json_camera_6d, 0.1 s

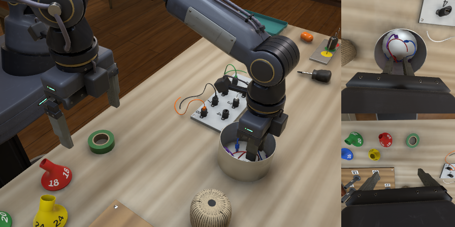R -139 10 564, 1 73 68, 54 -57 61, 110. L 180 78 684, 4 75 66, 60 -55 58, 26. Camera 578, -1 -73 -68
{"right": {"position": [-0.139, 0.010, 0.564], "rotation": [-0.842, -0.362, 0.401, 0.540, -0.574, 0.615], "gripper": 0.110}, "left": {"position": [0.180, 0.078, 0.684], "rotation": [-0.797, -0.375, 0.473, 0.603, -0.548, 0.580], "gripper": 0.026}}

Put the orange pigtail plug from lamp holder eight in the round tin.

{"right": {"position": [-0.140, 0.010, 0.564], "rotation": [-0.842, -0.361, 0.402, 0.540, -0.575, 0.615], "gripper": 0.110}, "left": {"position": [0.173, 0.040, 0.662], "rotation": [-0.797, -0.377, 0.472, 0.603, -0.548, 0.580], "gripper": 0.026}}
